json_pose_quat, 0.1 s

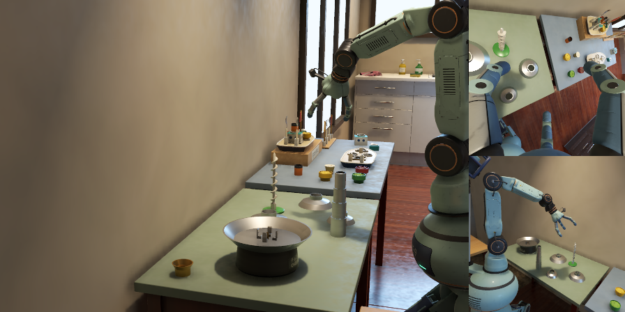R 247 -383 388, 11 -64 -76, -88 -42 23, 128, tips 0 -72 147, 62 36 147, -62 36 147. Base. Camera 658 1588 650, -4 -98 -21, -100 4 0
{"arm": {"position": [0.247, -0.383, 0.388], "rotation": [0.268, 0.815, -0.465, 0.220], "gripper": 0.128, "thumb": [0.000, -0.072, 0.147], "index": [0.062, 0.036, 0.147], "middle": [-0.062, 0.036, 0.147]}, "base": [0.000, 0.000, 0.000]}

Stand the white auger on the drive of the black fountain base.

{"arm": {"position": [0.256, -0.387, 0.382], "rotation": [0.265, 0.842, -0.410, 0.231], "gripper": 0.113, "thumb": [0.000, -0.065, 0.146], "index": [0.053, 0.031, 0.146], "middle": [-0.053, 0.031, 0.146]}}
